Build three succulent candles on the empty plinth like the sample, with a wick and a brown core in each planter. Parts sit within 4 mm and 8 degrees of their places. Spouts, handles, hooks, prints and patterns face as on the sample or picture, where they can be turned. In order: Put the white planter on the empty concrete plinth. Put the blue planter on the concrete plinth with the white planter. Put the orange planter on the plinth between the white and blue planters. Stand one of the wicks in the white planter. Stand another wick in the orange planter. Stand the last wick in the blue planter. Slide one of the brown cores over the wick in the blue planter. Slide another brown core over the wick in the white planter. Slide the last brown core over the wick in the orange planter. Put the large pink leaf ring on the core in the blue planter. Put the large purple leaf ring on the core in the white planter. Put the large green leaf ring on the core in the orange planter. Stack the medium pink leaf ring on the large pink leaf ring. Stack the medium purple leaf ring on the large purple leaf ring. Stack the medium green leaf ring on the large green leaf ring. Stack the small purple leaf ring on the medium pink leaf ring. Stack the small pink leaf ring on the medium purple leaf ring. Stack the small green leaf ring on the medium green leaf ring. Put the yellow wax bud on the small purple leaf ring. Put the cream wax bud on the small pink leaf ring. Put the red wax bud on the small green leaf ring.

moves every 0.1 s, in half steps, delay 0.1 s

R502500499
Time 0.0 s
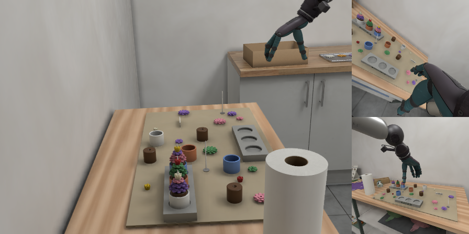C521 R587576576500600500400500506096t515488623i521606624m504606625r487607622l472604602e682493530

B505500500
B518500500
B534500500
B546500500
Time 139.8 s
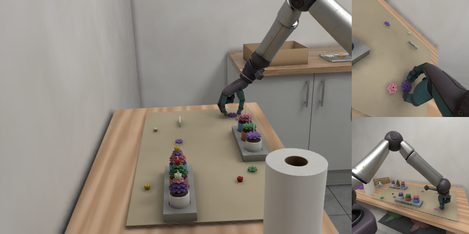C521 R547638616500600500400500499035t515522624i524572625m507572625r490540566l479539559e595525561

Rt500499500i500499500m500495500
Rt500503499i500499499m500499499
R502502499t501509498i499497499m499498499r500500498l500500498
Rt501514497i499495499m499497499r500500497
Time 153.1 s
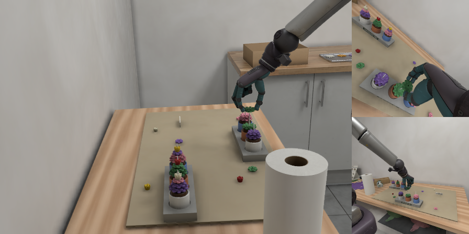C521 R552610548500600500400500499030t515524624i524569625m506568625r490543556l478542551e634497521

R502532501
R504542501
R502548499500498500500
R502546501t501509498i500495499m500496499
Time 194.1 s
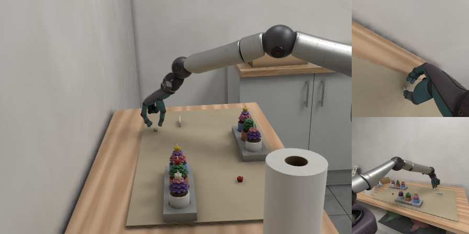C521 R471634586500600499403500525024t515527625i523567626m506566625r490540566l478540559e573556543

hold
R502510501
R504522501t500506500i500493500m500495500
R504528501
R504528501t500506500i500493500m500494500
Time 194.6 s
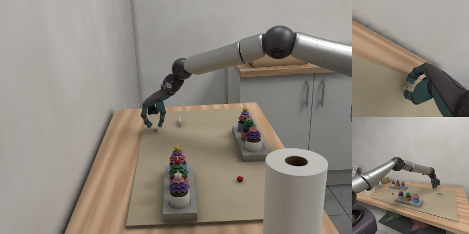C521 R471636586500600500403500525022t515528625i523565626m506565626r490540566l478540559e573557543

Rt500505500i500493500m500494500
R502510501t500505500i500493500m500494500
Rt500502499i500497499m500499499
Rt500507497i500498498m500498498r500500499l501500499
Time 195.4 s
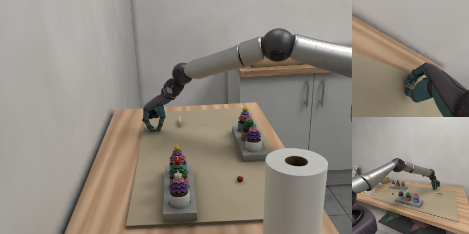C521 R471639587500600500403500525009t515534624i524557625m507559625r490540564l479540557e572559544

hold
Rr500500497l500500498
hold
Rr500501498l500501498
hold
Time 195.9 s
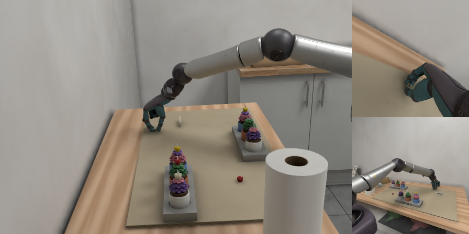C521 R471639587500600500403500525009t515534624i524557626m507559625r490540559l479540554e572559544

hold
R514480492500498500500m499496499r500501499l500501499
R528460482500494500500
R556446462500486500500t500506499r499501499
R584446443500478500500t500505499m500496498r499501500l500499501
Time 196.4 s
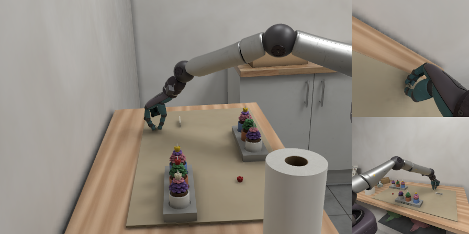C521 R473636585500600500403500523008t516535624i524557626m506560626r490541558l478542552e573555543

R604452425500474500500i500498499r500501501e563366474
R614456418500472500500r500500501e574370482
R618458415500470500500t500507498i500498499
R620458417500470500500i499497499
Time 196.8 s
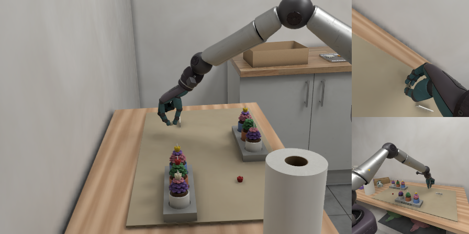C521 R489628574499600500400499509008t515534625i524556625m506559625r490542559l478540553e583534539

R618458417499470498500m500496498r500501499
R619458419499470498500t500507498m500495498l501501499
R618458417499470498500
R619458419499470498500r500500499
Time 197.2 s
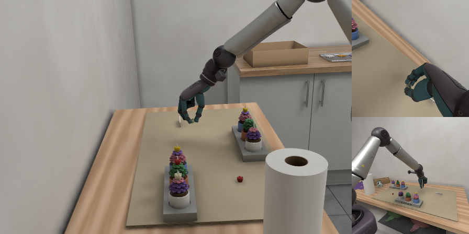C521 R508622560499600500400499493008t515534624i524556625m506559625r490542558l478541553e597516540

R619458419499470498500e595434492
R617458420500470500500e596440486
R617458420500470500500
R617458422499470498500
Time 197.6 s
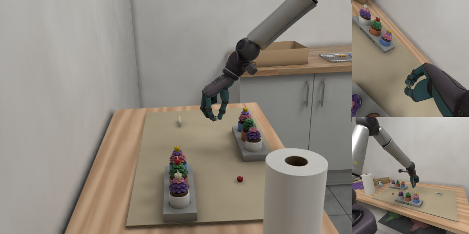C521 R527615547499600500403500476008t515534624i524556625m506559625r490542557l479541552e613505539

R615462422499470498500
R610466426498472499500
R592478437498476499500
R570490453499482498500
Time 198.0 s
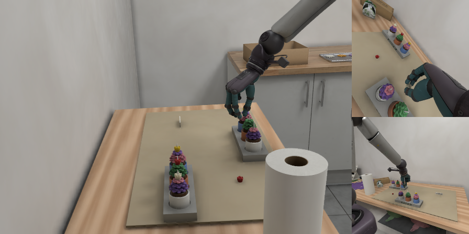C521 R545609534499600500408500460008t515534624i524556625m506559625r490542557l479541552e630497536

R544500471
R523502485500494500500t499505499i500499500m500496499
R511502495r500500501l500499501
hold
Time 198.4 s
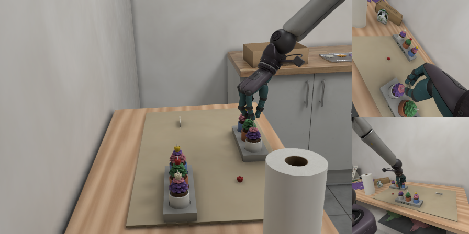C521 R552609529500600501411500455009t515534625i524557626m506559626r490542558l479541552e637495535

R502498501t500506498r500499502
hold
hold
hold
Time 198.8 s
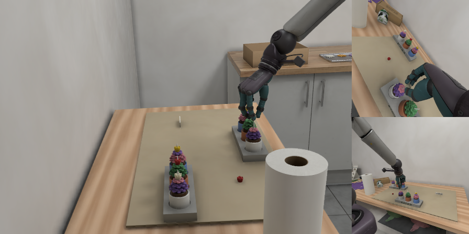C521 R552608529500600500411500454009t515534624i524557626m506560626r490541559l478540553e637495535

R502508501
R504516501
R505524503
R504526501
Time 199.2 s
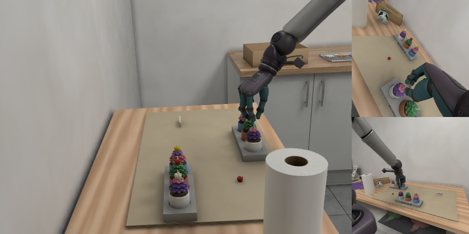C521 R552610529500600500411500454009t515534624i524557626m506560626r490541559l478540553e637495535

R502530501500502500500
R500532500t500504499m500497498l500500501
R501524502t500501500i500499500m500499500l500500501
Rt500499500i500501500m500501500l500500499
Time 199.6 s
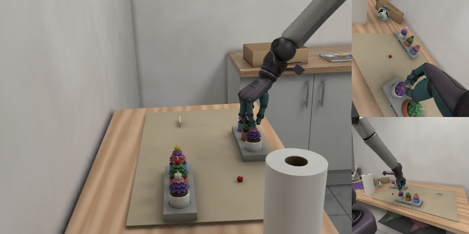C521 R552615529500600500411500455009t515534624i524557626m506560626r490541560l478540554e633496537

Rt500497500i500503500m500503500l500500499
Rt500495500i500506500m500505500
Rt500495500i500509500m500505500r500500502l500500502
Rt500498500i500506500m500502500l500500503
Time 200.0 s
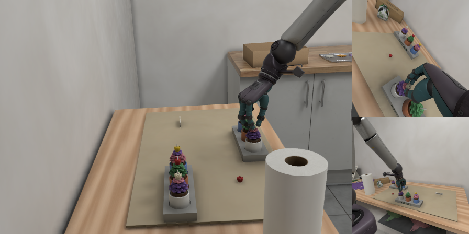C521 R552616529500600500411500455017t515530625i524561626m506564626r490541560l478540553e631497537

R502498499i500502500l500500503
Rr500500502l500500503
Rr500500502
Rr500500502
Rr500500502l501500501
Rr500500502
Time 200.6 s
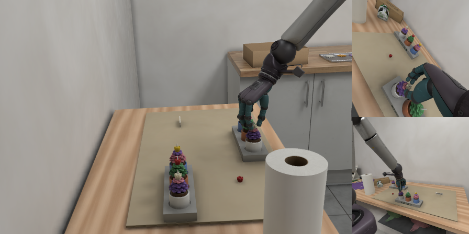C521 R552616529500600500411500455020t515529625i524564626m506565626r490541564l478540558e632497537

hold
Rr500499501l500499501
R502484501t500498500i500502500m500502500r500499501
R502454501
R498432492500504500500
R492426477500508500500
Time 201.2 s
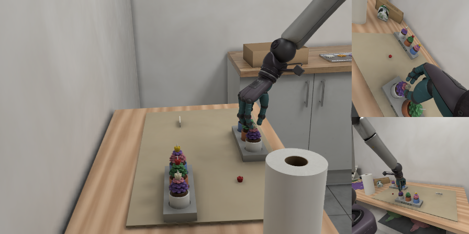C521 R552614529500600500411500455023t515528625i524566626m506566626r490540566l478539559e633496536

R482448451500516500500
R468484422500526500500
R461524405500532500500
R457560398498534501500
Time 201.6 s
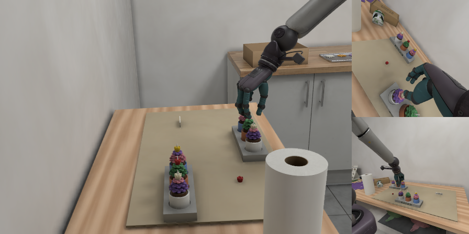C521 R549605523500600500407500462024t515527625i524566626m506567626r490540566l478539559e639495532

R457582400498534501500
R461592403498532501500
R463596404501532502500
R463594406501530502500
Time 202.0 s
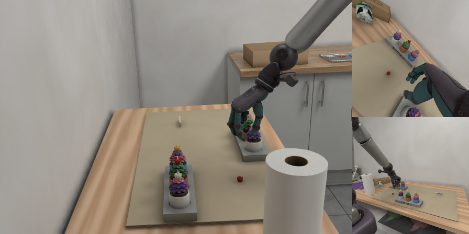C521 R542616506501600500402501480024t515527625i524566626m506567626r490540566l478539559e627499522

R469584419501526502500
R476564438501522502500
R485544461
R492524479501508502500
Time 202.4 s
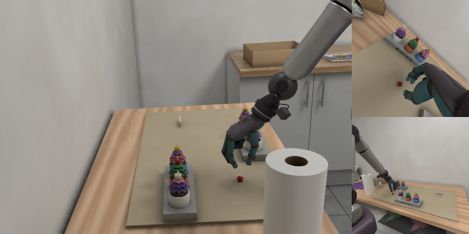C521 R537631492501600500400501495024t515527625i524566626m506567626r490540566l478539559e617509500

R498512492
hold
hold
hold
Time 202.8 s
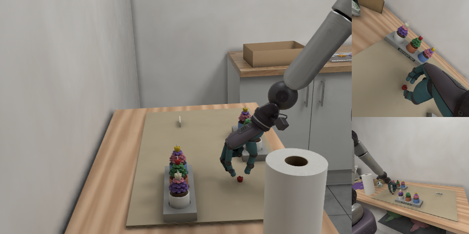C521 R535634490500600500400500499024t515527625i524566626m506567626r490540566l478539559e616512494

R502510501
R502522501t500506500i500493500m500494500
R502530501
R502528501t500506500i500493500m500494500
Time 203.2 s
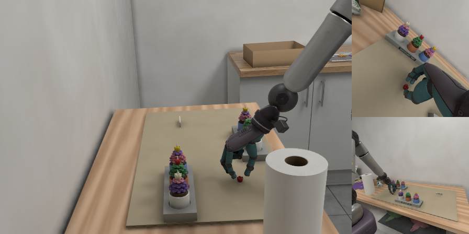C521 R535636489500600500400500499019t515530625i524563626m506564626r490540566l478539559e615513495

R502518501498500501500t500505499i500493499m500494499
Rt500505500i500493500m500494500
Rt500500499i500497500m500499500
Rt501505499i499498499m500499499r500500499l501500500
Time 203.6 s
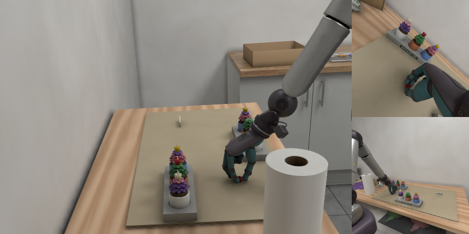C521 R535639489500600500400500499009t515533625i525556626m506558626r490540566l478539559e611514497

Rt501509497i498498498m500498498r500500497l501500497
R502500501
Ri499496499m500496499r500500497
Rr500500497l500500498
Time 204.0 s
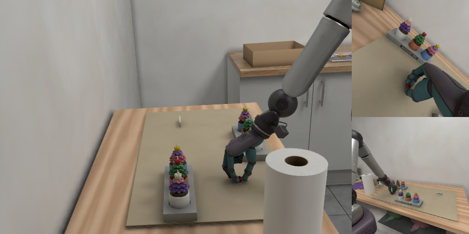C521 R535639489500600500400500499008t515535624i524557626m506559625r490540563l479539557e611514498

Ri499495498l500501498
Ri499495498m500496498r500500497l501501498
Rl500501498
hold
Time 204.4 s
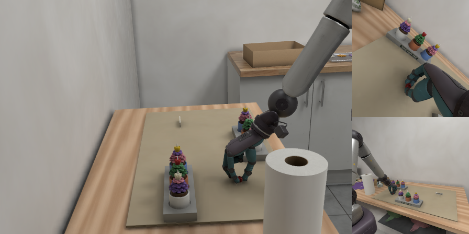C521 R535639489500600500400500499008t515534624i524557625m506558625r490540560l479540554e611514498

Rr500501498l500501498
hold
hold
Rr499502499
hold
R501500504
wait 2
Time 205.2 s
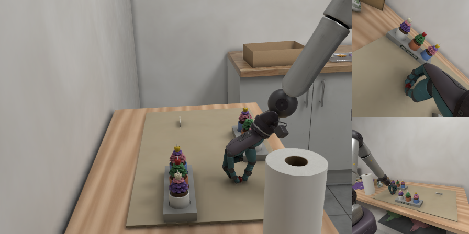C521 R535639489500600500400500499008t515534624i524556625m506558625r490542557l479541552e611514498

hold
R505480509
R508456521
R514432544
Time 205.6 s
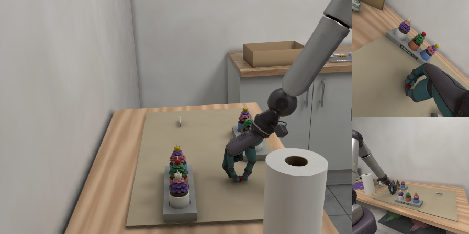C521 R535638490500600500400500499008t515534624i524556625m506558625r490543557l479541552e611514498

R521420569500502500500
R527416588
R527416598
R530416602500502500500
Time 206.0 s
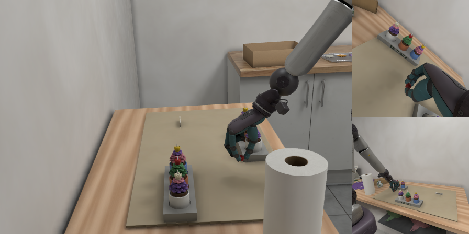C521 R538626501500600500400500500008t515534624i524556625m506558625r490543557l479541552e620506503

R531416603e573460552
R533418603500502500500
R533424605500502500500
R534444613
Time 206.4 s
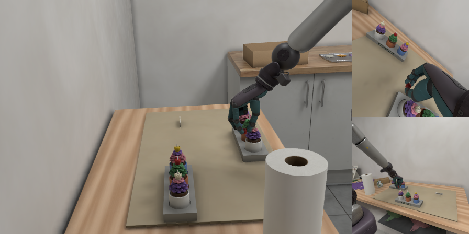C521 R543612517500600500400500501008t515534624i524556625m506558625r490543557l479541552e632499513

R536464623500504500500
R537484625
R535496619
R528508594
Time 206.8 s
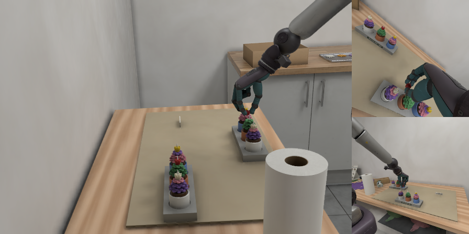C521 R548606536500600499400500503008t515534624i524556625m506558625r490543557l479541552e639495523

R519514569502502499500
R513512540
R508510521
R505504511500500500500
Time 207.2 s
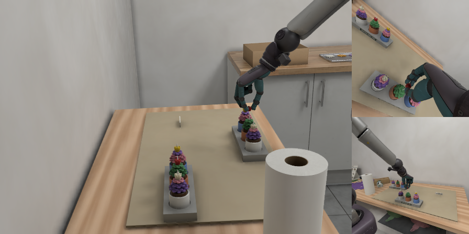C521 R551608547500600500400500503008t515534624i524556625m506558625r490543557l479541552e639495529

hold
hold
R502500501
hold
hold
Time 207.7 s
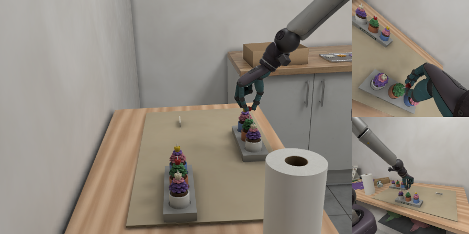C521 R552609548500600500400500503008t515534624i524556625m506558625r490543557l479541552e639495529

R502508499
R502516499
R502524499
R502526501
R502528501
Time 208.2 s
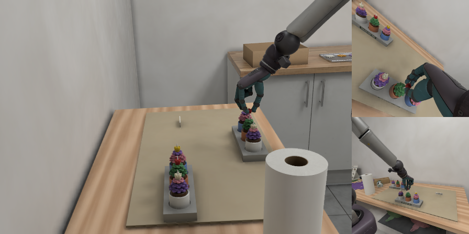C521 R552611548500600500400500503008t515534624i524556625m506558625r490543557l479541552e637495530

R502530501500502500500t501506499i499497499m500497499e473508508
R502524501t500502500i500499500m500499500
Rt500499500i500501500m500501500
R502504501500500500500t500497500i500503500m500503500
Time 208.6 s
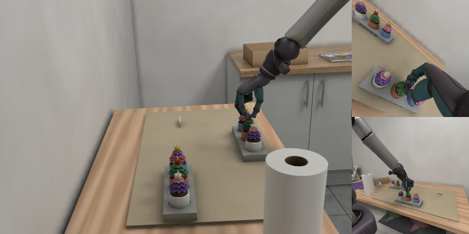C521 R552616548500600500400500504009t515534625i524557626m507558626r490543557l479541552e633496531

Rt500495500i500505500m500505500
Rt500494500i500508500m500507500r500500503l500499503
Rt500498500i500506500m500504500r500500504
Rr500500504
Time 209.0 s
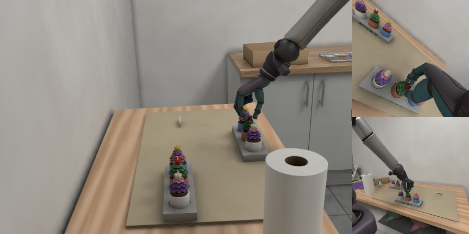C521 R552616548500600500400500504019t515529625i524562626m507563626r490542558l479541553e632497531

Rr500498505l500500502
hold
Ri500499500r500498503l500500502
Rr500500502
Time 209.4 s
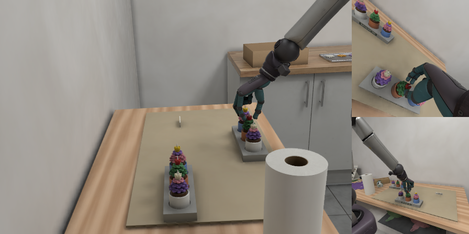C521 R552616548500600500400500504021t515529625i524566626m507565626r490541564l478540556e632497531

Rl500500502
Rr500500501
hold
R502486501t500489500i500511500m500511500
R502462501t500481500i500519500m500518500l501499501
R504438505i500517500m500517500
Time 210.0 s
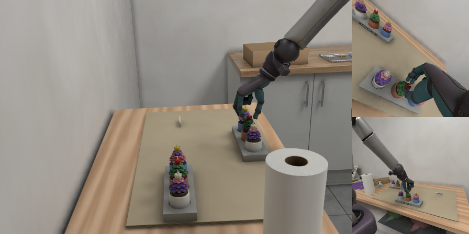C521 R552616548500600500400500504025t515527625i524567626m507567626r490540566l478540558e633497531

R506422515
R517424537
R527436565
R535450588
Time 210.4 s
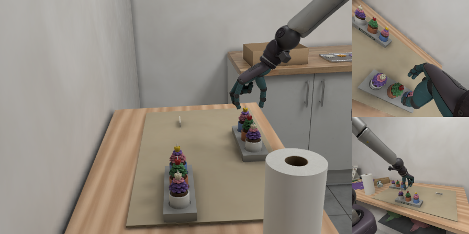C521 R552605550500600500400500503058t515510625i524583626m507584626r490540566l479539559e641495529

R538460597
R535470590
R529476573
R520484548
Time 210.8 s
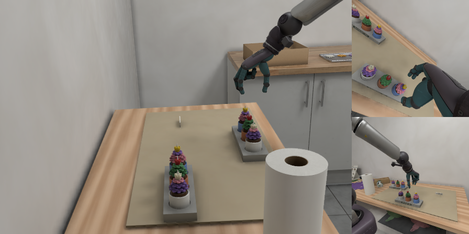C521 R558598564500600500400500504059t515510625i524584626m507584626r490540566l479539559e647494531

hold
R507496510
hold
hold
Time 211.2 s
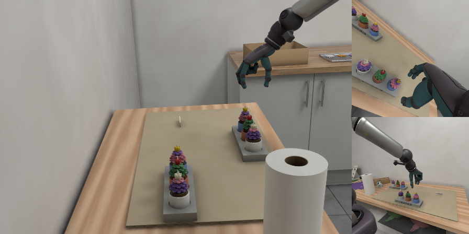C521 R560596570500600500400500504059t515510625i524584626m507584626r490540566l479539559e647494531

hold
hold
hold
R500500500
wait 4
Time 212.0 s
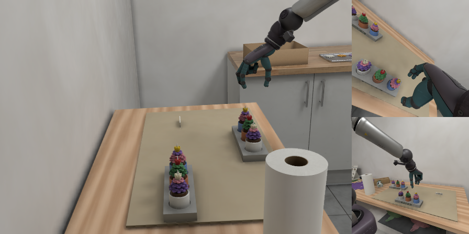C521 R560596570500600500400500504059t515510625i524584626m507584626r490540566l479539559e647494531

hold
hold
hold
hold
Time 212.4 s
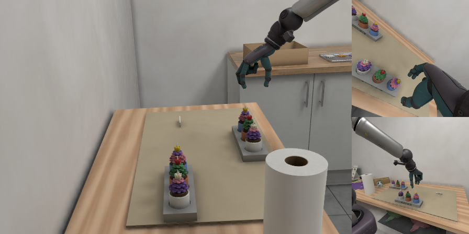C521 R560596570500600500400500504059t515510625i524584626m507584626r490540566l479539559e647494531

hold
hold
hold
hold
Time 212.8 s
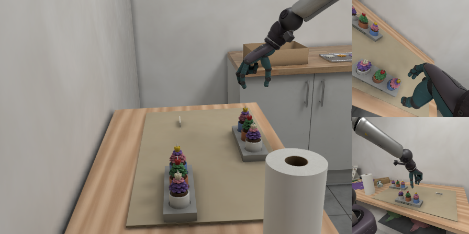C521 R560596570500600500400500504059t515510625i524584626m507584626r490540566l479539559e647494531

done
